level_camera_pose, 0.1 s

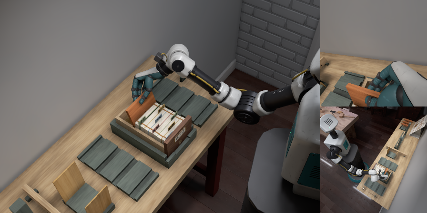R -143 1084 919, -31 67 -68, -84 14 52, 7, tips 16 33 124, 20 56 125, 5 54 125, -12 51 122, -27 51 109. Base. Camera 2123, -4 78 63, 100 6 0
R464771480469567432416514552007t500500500i500500500m500500500r500500500l500500500 B500500500

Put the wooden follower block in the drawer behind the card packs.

R465772480470567432416514552000t500520493i500488495m500495498r500498499
